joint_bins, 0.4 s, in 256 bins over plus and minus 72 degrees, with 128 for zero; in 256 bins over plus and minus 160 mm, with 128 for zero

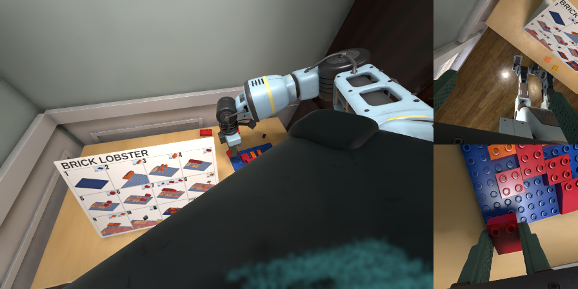R joints 104 53 -111 105 -96 75 -18, 409 -309 64, -18 -8 -98, -93 33 15, 30. L joints 11 140 44 84 -40 112 -150, 371 332 633, 0 0 -100, 0 -100 0, 110. Torso joints 447. Base. Head -35 54. Camera 149 -43 611, 48 -34 -81, -58 -82 0

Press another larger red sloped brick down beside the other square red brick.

127 130 127 130 126 128 127 1 128 128 128 128 128 128 128 255 128 128 128 128 128 128
